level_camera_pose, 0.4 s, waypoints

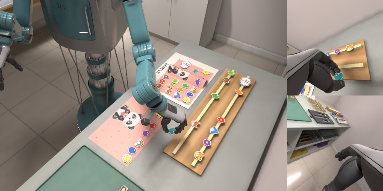R -541 610 666, 0 100 0, -32 0 -95, 96, tips 15 -12 123, 21 106 124, 4 106 125. L 111 709 478, 0 100 -1, -100 0 0, 21, tips 15 -26 124, 21 -60 125, 4 -64 125. Base. Camera 781, 0 73 68, 100 0 0
R365653417500600500468500405096t500500500i500500500m500500500 L528677370500600499400500500021t500500500i500500500m500500500 B500500500

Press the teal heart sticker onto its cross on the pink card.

R365652416500600500468500405096 L514681392500600500400500501006t500496499i500502499m500502500
